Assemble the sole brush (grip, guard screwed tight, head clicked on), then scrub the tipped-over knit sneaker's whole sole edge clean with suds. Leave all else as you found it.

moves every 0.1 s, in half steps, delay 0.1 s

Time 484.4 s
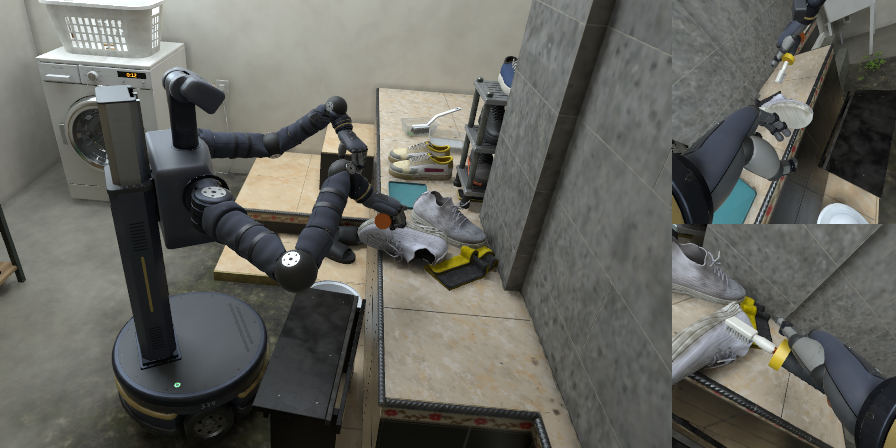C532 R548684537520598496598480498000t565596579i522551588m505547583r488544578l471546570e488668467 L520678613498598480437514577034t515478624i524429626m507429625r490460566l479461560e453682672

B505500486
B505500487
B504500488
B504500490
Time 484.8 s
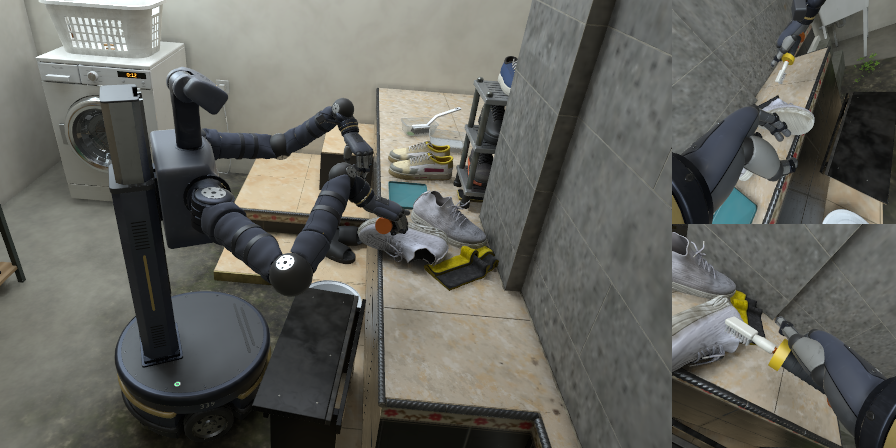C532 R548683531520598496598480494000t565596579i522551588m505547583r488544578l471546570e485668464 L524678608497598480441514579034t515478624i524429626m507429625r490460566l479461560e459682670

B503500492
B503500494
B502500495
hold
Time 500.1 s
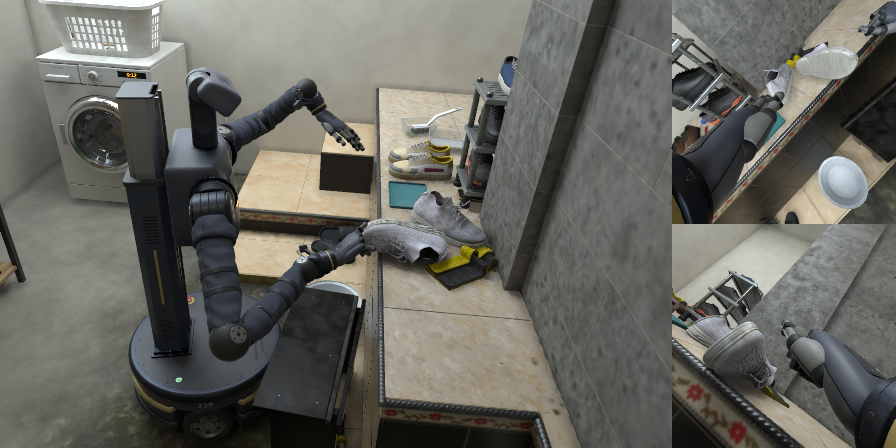C532 R540706547584542533536410523000t554600578i523546556m505545553r488543550l471546556e452710455 L504673650503600494406505534029t555396574i527357597m504347602r483358602l460378585e436673711

Rr500501498 L438476550503478503500e426478516
Rr500501498l500500499 L461484533501486503500
Rr500501498 L482494515
Rr499501498l500500499 L496496505499498502500
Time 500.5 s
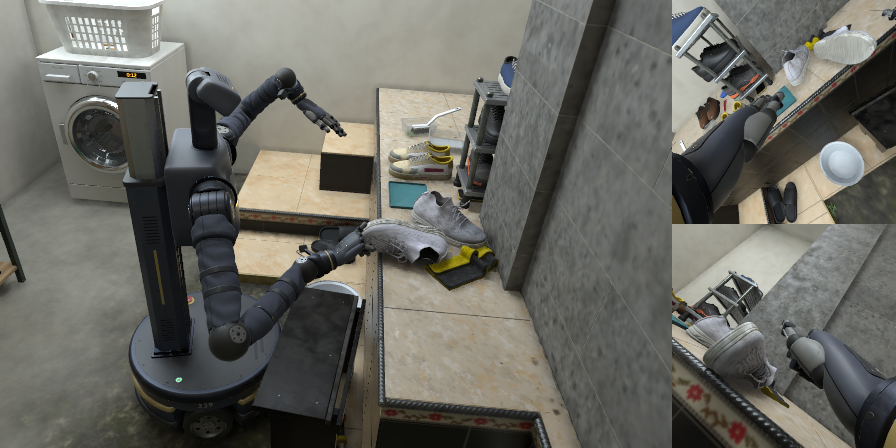C532 R540706547584542533536410523000t554600578i523546556m505545553r488542548l471546555e452710455 L489668661503600496402504517029t555396574i527357597m504347602r483358602l460378585e419668715

hold
Rl500500499
Rr500502499 L500500500 B499500499
Rl500500499 B492500494
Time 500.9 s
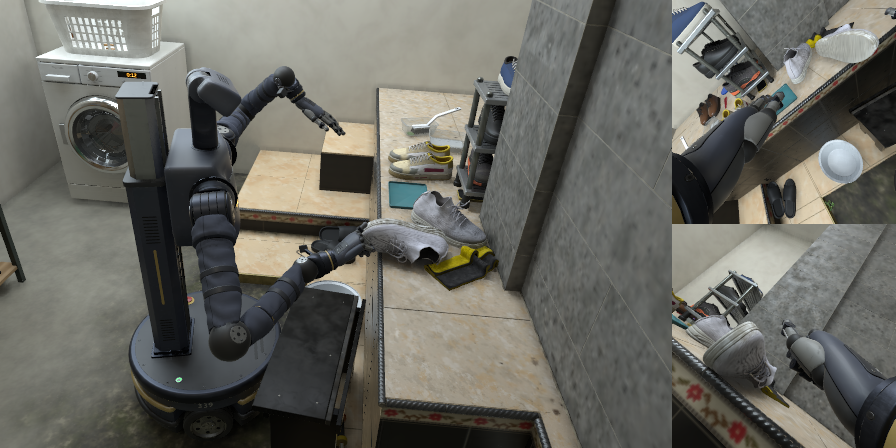C532 R540706547584542533536410523000t554600578i523546556m505545553r487542547l471546554e452710455 L489667662502600496401503517029t555396574i527357597m504347602r483358602l460378585e419667715

B480500484
Rl500500499 B466501472
R495496496 B453502462
Rl500500499 L497498497 B445502457
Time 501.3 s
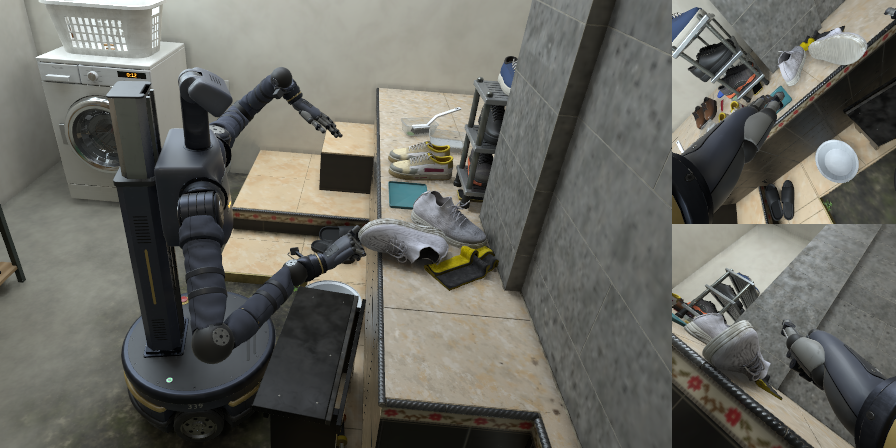C532 R531706540586543529538410521000t554600578i523546556m505545553r487542547l471546553e438710451 L485668657502600496402503521029t555396574i527357597m504347602r483358602l460378585e417667713

B441502455
Rl500500499 B441502453
B445502455
R500500500 B453502462
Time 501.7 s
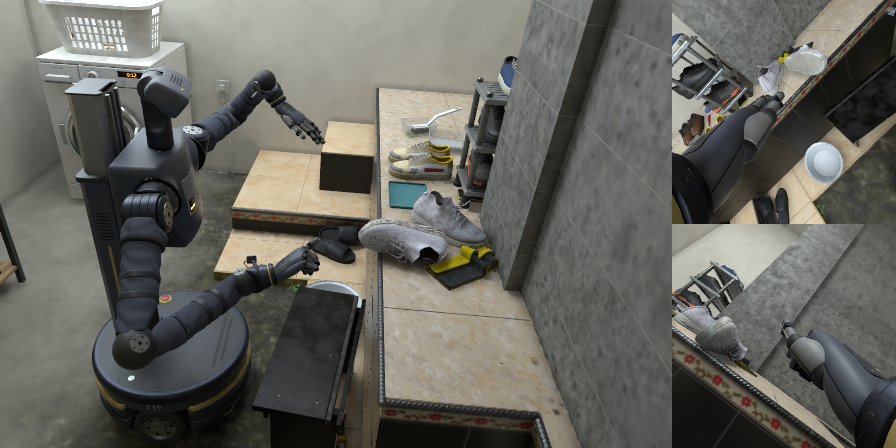C532 R499706520589542517540410516000t554600578i523546556m505545553r487542547l471545553e396710445 L470667642502600496406503534029t555396574i527357597m504347602r483358602l460378585e411668707

Rl500500499 B463501471
B477501483
R504502502 L504502502 B491500494
Rl500500499
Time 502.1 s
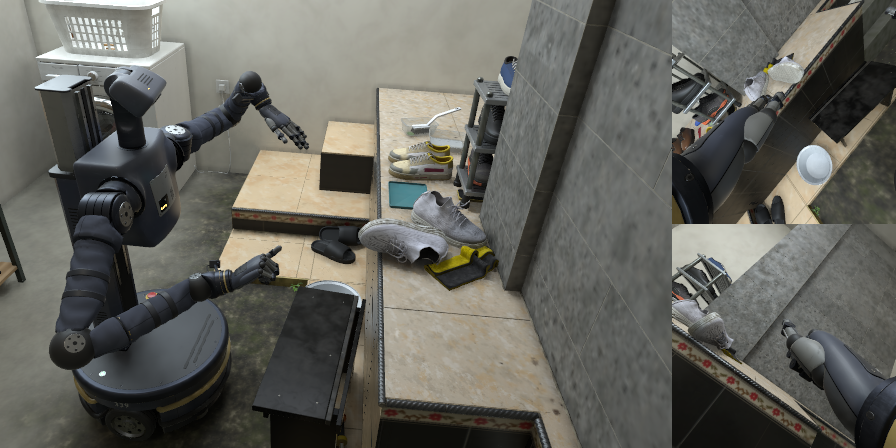C532 R477706509590542509541410512000t554600578i523546556m505545553r487542547l471545552e368710444 L459667633501600496410503543029t555396574i527357597m504347602r483358602l460378585e407668703

hold
hold
Rl500500499
hold
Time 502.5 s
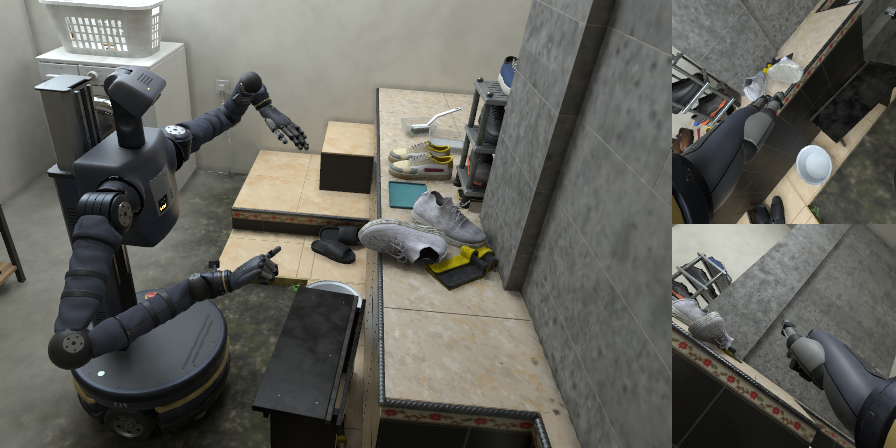C532 R478706509590542509541410512000t554600578i523546556m505545553r487542547l471544551e368710444 L460667633501600495410503543029t555396574i527357597m504347602r483358602l460378585e407668703

L500500500
Rl500500499
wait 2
Ri501500498m500502497r500502498
Rt512491505i499490508m500498501r500501498
Rt518466523i498488537m500493525r501500501
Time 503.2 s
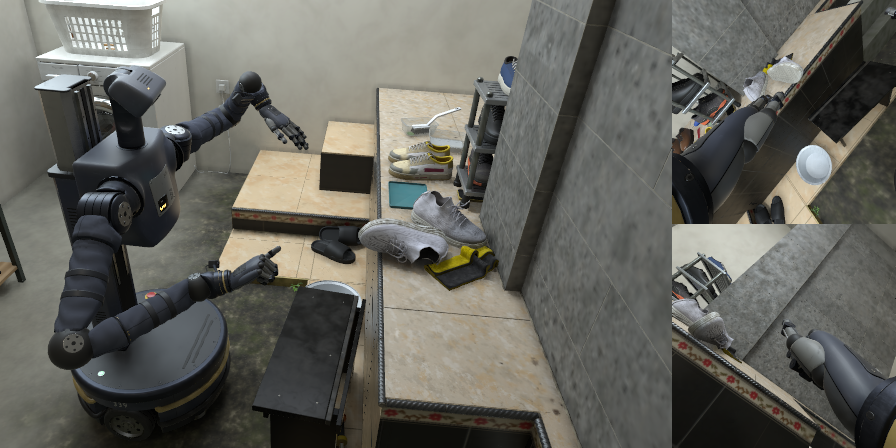C532 R478706509590542509541410512000t554600578i523546556m505545553r487542546l471544550e368710444 L460667633501600495410503543029t555396574i527357597m504347602r483358601l460378585e407668703

Rt505434541i498514565m500517563r502498507l502498502
Rt466410540i501563559m501549567r502498514l505496506
Rt445421523i503570530m501568544r502499514l506497507
Rt455451505i503547504r501500510l505497507
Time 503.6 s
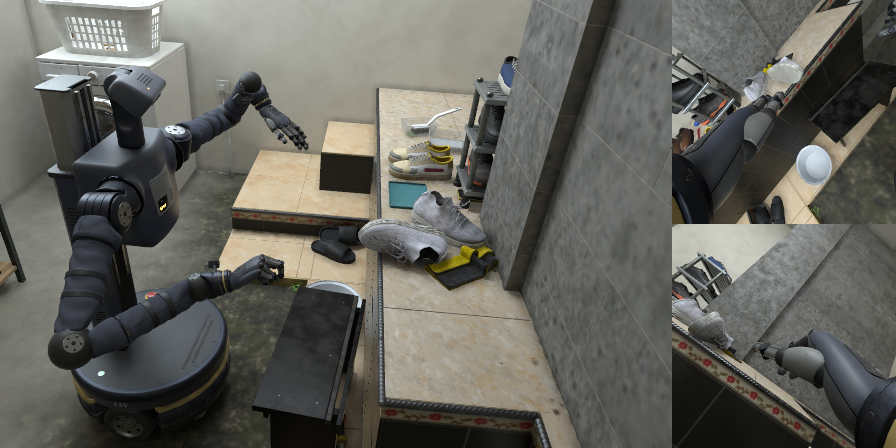C532 R478706509590542509541410512003t563538618i521557621m505556613r489540553l473542552e368710444 L460667633501600495410503543029t555396574i527357597m504347602r483358601l460378585e407668703

Rt478480497i501517497r500500506
Rt492492498i501505499m500507500r500500505l502499502
Rt495496499m500503500
Rt498498499i500501500
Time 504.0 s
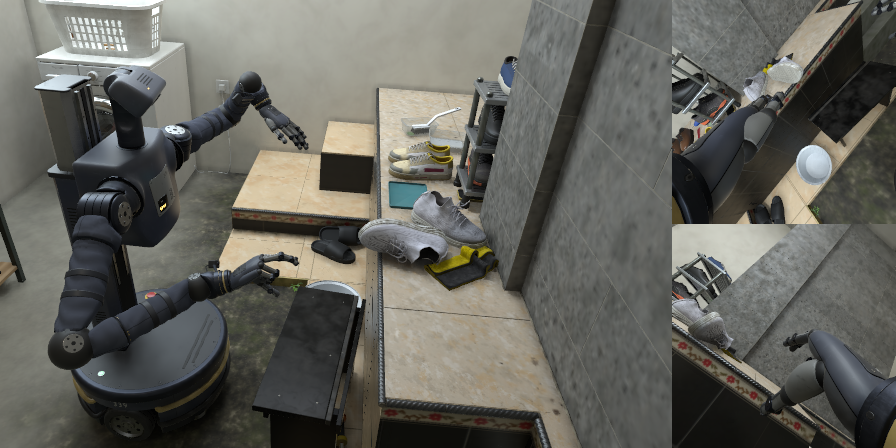C532 R478706509590542509541410512096t517490624i524605625m506604625r490539564l478539559e368710444 L460667633501600495410503543029t555396574i527357597m504347602r483358601l460378585e407668703

Rt500499500
hold
R500504498502502502500
R500516496503508508500
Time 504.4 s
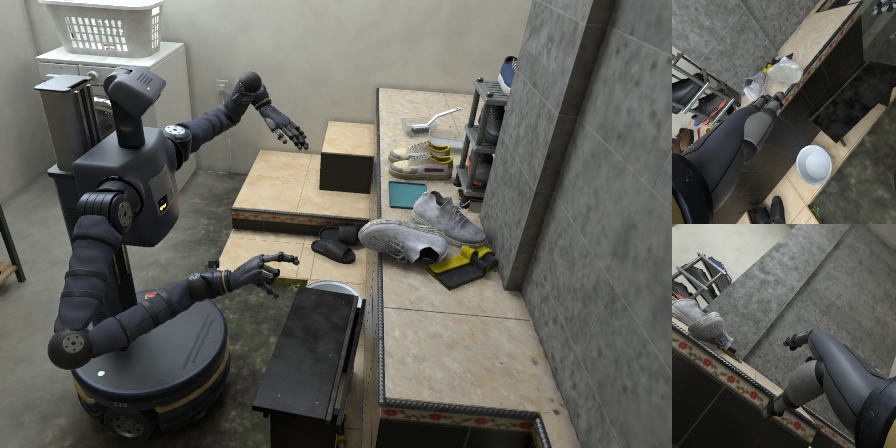C532 R478706509590542509541410512096t515488623i524605625m506606625r490540566l479539559e368710444 L460667633501600495410503543029t555396574i527357597m504347602r483358601l460378585e407668703

R500534494505514514500e501522514
R501554492508518523500e498534522
R494574496508520535500e498540528
R484594505507520547500e500542534
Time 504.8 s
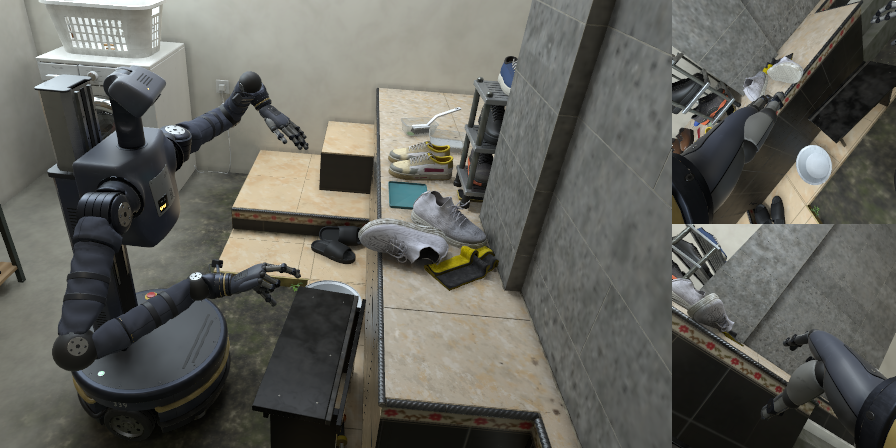C532 R477716507584554501554416502096t515488623i524605625m506606625r490540566l479539559e368714447 L460667633501600495410503543029t555396574i527357597m504347602r483358601l460378585e407668703

R469610518504516556500e499546538 Lr500501500
R452620533500508562500e499548542 Lr500497496
R434620550499500566500e499546544
R424608561499490568500e499542546
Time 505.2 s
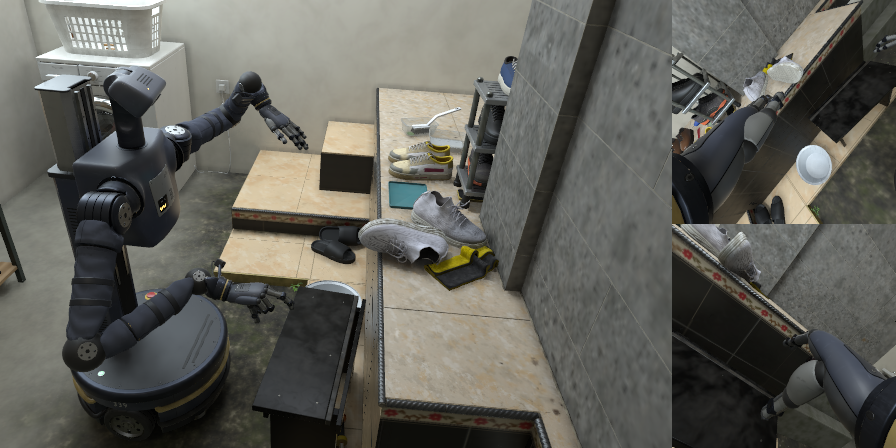C532 R468742512553584496584446495096t515488623i524605625m506606625r490540566l479539559e367724455 L460667633501600496410503543029t555396574i527357597m504347602r483359603l460378585e407668703

R417590566498480564500e499536544
R417570566498476556500e499532538
R426550559501476544500e500524532
R445532544502478532500e498518522
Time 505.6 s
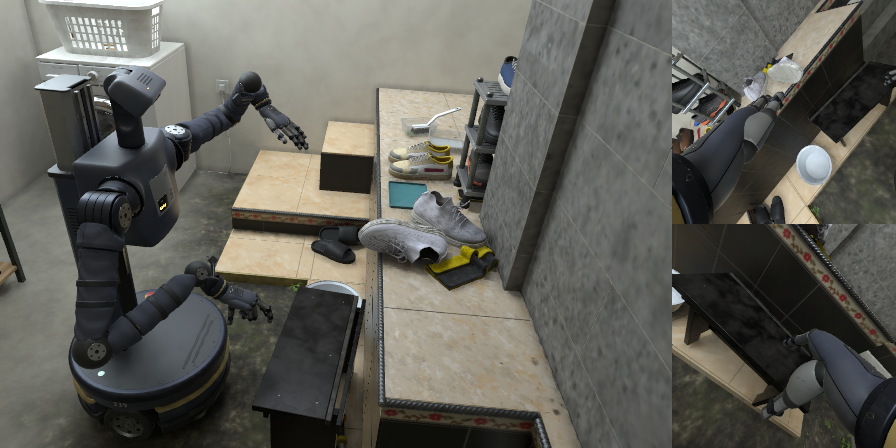C532 R449760527512599499599488509096t515488623i524605625m506606625r490540566l479539559e367733464 L460667633501600495410503543029t555396574i527357597m504347602r483358601l460378585e407667703

R468516526501486518500e501510514
R487504509
R498500500500500502500
hold
